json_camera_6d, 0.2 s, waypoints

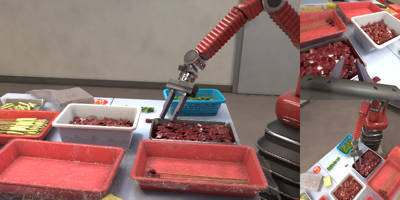R 74 72 1437, -44 87 -21, -77 -24 60, 45. Camera 613, 2 -94 -33
{"arm": {"position": [0.074, 0.072, 1.437], "rotation": [-0.471, -0.422, -0.775, -0.767, -0.237, 0.596], "gripper": 0.045}}

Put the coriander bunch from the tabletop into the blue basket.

{"arm": {"position": [0.004, 0.021, 1.546], "rotation": [-0.673, -0.493, -0.551, -0.461, -0.303, 0.834], "gripper": 0.074}}
